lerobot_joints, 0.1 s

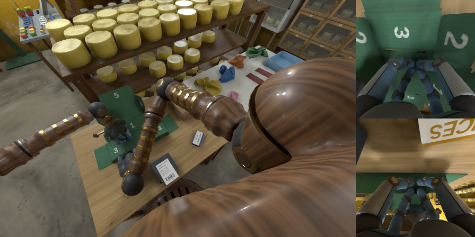R joints 3 70 -125 128 22 -108 89, 428 70 64, 68 -1 -74, 53 70 48, 22, tips 0 -18 179, 18 0 178, -5 24 181, -23 5 181. L joints 35 70 -106 98 80 -76 -71, 582 61 23, -18 -11 -98, 70 68 -21, 14, tips 0 16 178, 18 0 179, 0 -17 179, -19 0 179. Torso joints 378. Base. Camera 94 -36 820, 46 -29 -84, -53 -85 0
{"right_j1.pos": 3.4, "right_j2.pos": 69.6, "right_j3.pos": -125.3, "right_j4.pos": 127.5, "right_j5.pos": 21.7, "right_j6.pos": -108.5, "right_j7.pos": 88.9, "right_grip.pos": 11, "right_thumb_x.pos": 0.0, "right_thumb_y.pos": -17.8, "right_thumb_z.pos": 178.8, "right_index_x.pos": 17.7, "right_index_y.pos": 0.0, "right_index_z.pos": 178.4, "right_middle_x.pos": -5.4, "right_middle_y.pos": 23.6, "right_middle_z.pos": 181.1, "right_ring_x.pos": -23.3, "right_ring_y.pos": 5.5, "right_ring_z.pos": 181.2, "left_j1.pos": 35.2, "left_j2.pos": 70.1, "left_j3.pos": -106.0, "left_j4.pos": 97.8, "left_j5.pos": 80.0, "left_j6.pos": -76.0, "left_j7.pos": -71.1, "left_grip.pos": 7, "left_thumb_x.pos": 0.0, "left_thumb_y.pos": 16.1, "left_thumb_z.pos": 177.6, "left_index_x.pos": 17.9, "left_index_y.pos": 0.0, "left_index_z.pos": 178.8, "left_middle_x.pos": 0.0, "left_middle_y.pos": -17.5, "left_middle_z.pos": 179.1, "left_ring_x.pos": -19.2, "left_ring_y.pos": -0.5, "left_ring_z.pos": 179.4, "t1.pos": 378.3, "forward.pos": 0.0, "left.pos": 0.0, "turn_left.pos": 0.0}

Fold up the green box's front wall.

{"right_j1.pos": 5.6, "right_j2.pos": 71.8, "right_j3.pos": -124.5, "right_j4.pos": 126.1, "right_j5.pos": 22.7, "right_j6.pos": -104.3, "right_j7.pos": 86.5, "right_grip.pos": 12, "right_thumb_x.pos": 0.0, "right_thumb_y.pos": -17.9, "right_thumb_z.pos": 178.8, "right_index_x.pos": 17.9, "right_index_y.pos": 0.0, "right_index_z.pos": 178.5, "right_middle_x.pos": -4.4, "right_middle_y.pos": 23.6, "right_middle_z.pos": 181.1, "right_ring_x.pos": -24.3, "right_ring_y.pos": 4.5, "right_ring_z.pos": 181.2, "left_j1.pos": 35.0, "left_j2.pos": 69.4, "left_j3.pos": -106.6, "left_j4.pos": 96.9, "left_j5.pos": 80.1, "left_j6.pos": -75.8, "left_j7.pos": -71.6, "left_grip.pos": 17, "left_thumb_x.pos": 0.0, "left_thumb_y.pos": 36.1, "left_thumb_z.pos": 186.3, "left_index_x.pos": 17.5, "left_index_y.pos": 0.1, "left_index_z.pos": 178.6, "left_middle_x.pos": 0.0, "left_middle_y.pos": -18.2, "left_middle_z.pos": 179.4, "left_ring_x.pos": -18.2, "left_ring_y.pos": -0.5, "left_ring_z.pos": 179.4, "t1.pos": 377.5, "forward.pos": -0.3, "left.pos": 0.1, "turn_left.pos": 0.0}
